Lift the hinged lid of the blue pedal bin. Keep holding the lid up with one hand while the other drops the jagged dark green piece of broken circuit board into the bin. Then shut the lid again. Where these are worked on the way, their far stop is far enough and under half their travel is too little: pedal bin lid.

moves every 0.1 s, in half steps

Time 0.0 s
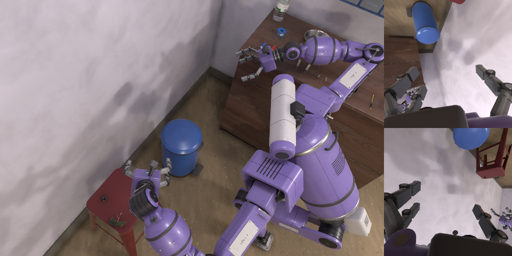C557 R580751503414550497503500400128e715708490 L480752372496561579401490503128e539760281

hold
E492498
E471492
E442484
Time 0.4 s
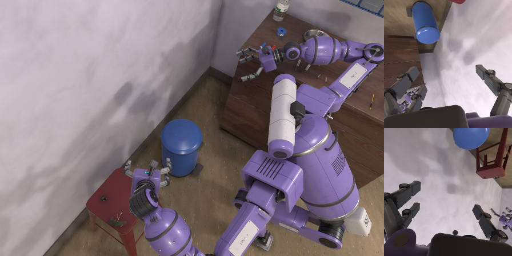C557 R580751503414550497503500400128e715708490 L480752372496561579401490503128e539760281

E409475
E381467
L500500500 E360461
E349458
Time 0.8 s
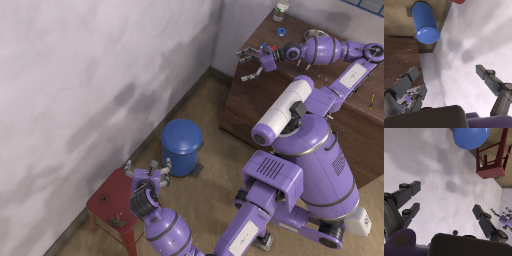C557 R580751503414550497503500400128e715708490 L480752372496561579401490503128e539760281

E348457
E357460
E376465
E403473
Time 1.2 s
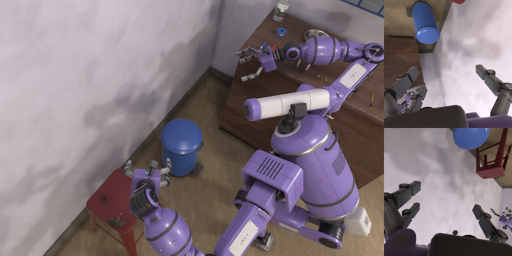C557 R580751503414550497503500400128e715708490 L480752372496561579401490503128e539760281

E437482
hold
hold
hold
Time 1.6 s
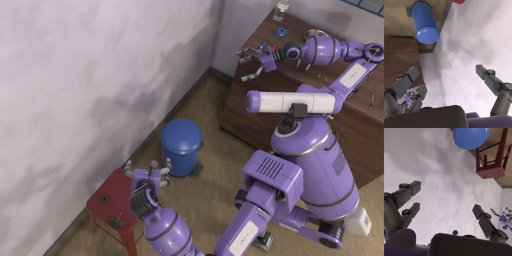C557 R580751503414550497503500400128e715708490 L480752372496561579401490503128e539760281

hold
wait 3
E509503
E532510
E565519
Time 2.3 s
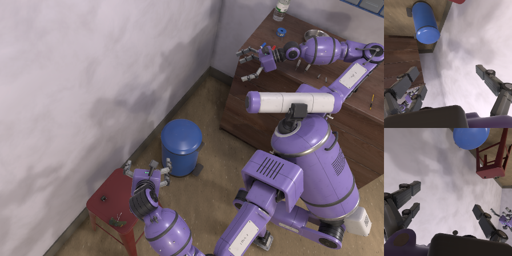C557 R580751503414550497503500400128e715708490 L480752372496561579401490503128e539760281

E598529
E623536
E635539
E632538
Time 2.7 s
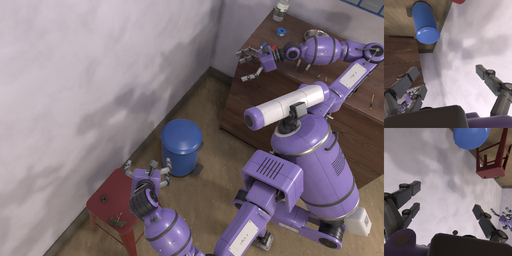C557 R580751503414550497503500400128e715708490 L480752372496561579401490503128e539760281

E614533
E583524
E548514
hold
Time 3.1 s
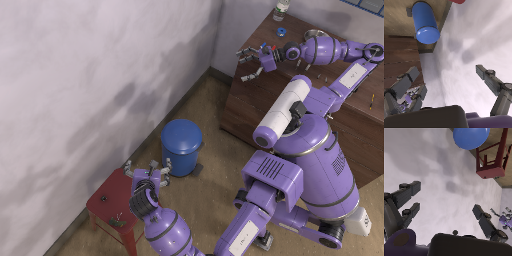C557 R580751503414550497503500400128e715708490 L480752372496561579401490503128e539760281

hold
hold
hold
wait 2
R494500499503496501460
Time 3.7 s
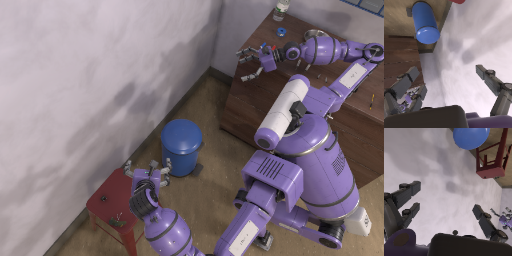C557 R580751503414550497503500400128e715708490 L480752372496561579401490503128e539760281

R487502499507490500500
R479504497511482498500
R473504496513476498500
R468504495516472499500
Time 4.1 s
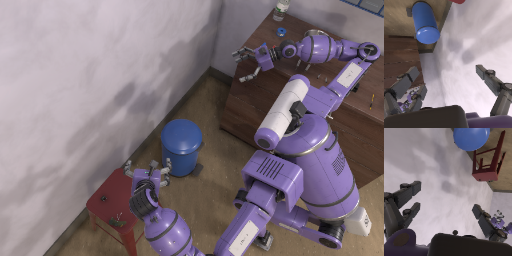C557 R575752503415551490516507402122e711713496 L480752372496561579401490503128e539760281

R463504495518468498500
R463506495518468498500
R463506495519468500500
R465504494519468500500
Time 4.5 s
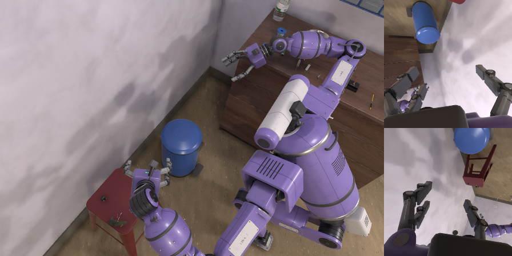C557 R568753501420555476540520411088e701718506 L480752372496561579401490503128e539760281

R465504494518470498500
R464506492518470498500
R464506492518468498500
R463506495519468500500
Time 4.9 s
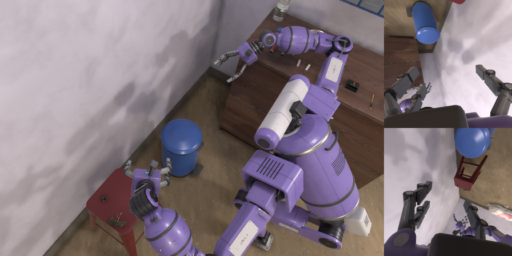C557 R561754500426559467558530424088e688719514 L480752372496561579401490503128e539760281

R463506495519470500500
R464506492518470498500
R466506491518468498500
R467508490519468500500
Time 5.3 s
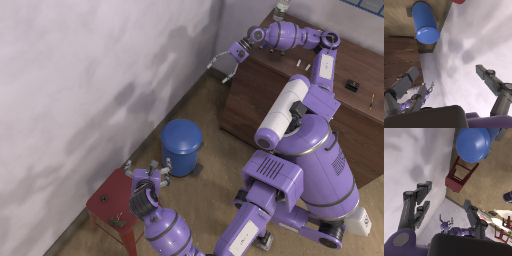C557 R553755499436565459574538445088e674718519 L480752372496561579401490503128e539760281

R473508489519470500500
R490508488518472498500
R501506487515476497500
R502504492510482501500
